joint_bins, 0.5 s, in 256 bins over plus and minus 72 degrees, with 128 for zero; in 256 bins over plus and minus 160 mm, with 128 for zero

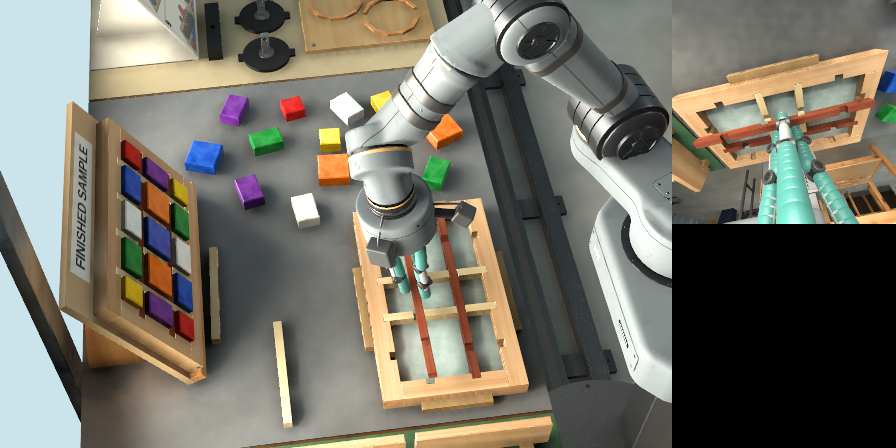R joints 66 -79 30 113 -10 56 -35, 400 -60 60, -19 2 -98, 49 -86 -11, 20. Torso joints 763. Base. Camera 589 786 1351, -5 -60 -80, -99 12 -2

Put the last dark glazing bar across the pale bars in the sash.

128 128 129 129 129 126 128 19 128 128 128 128
